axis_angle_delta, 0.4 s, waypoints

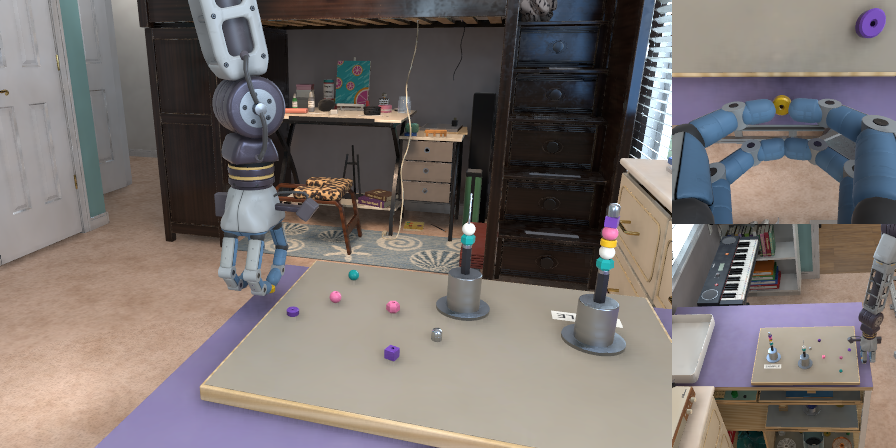R 681 127 20, 0 0 -100, -48 -88 0, 10, tips 18 -14 131, 18 12 131, -18 6 129, -18 -6 129. Base. Camera 631 -570 334, 22 93 -30, 97 -23 0

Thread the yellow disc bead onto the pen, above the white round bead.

position: 4.0 -2.2 6.8; rotation: -0.01 -0.01 1.00 7.1; gripper: 0.0; thumb: 0.0 0.7 -0.4; index: 0.0 -1.0 -0.5; middle: 0.0 -0.6 -0.3; ring: 0.0 0.6 -0.3
base: 0.0 0.0 0.0
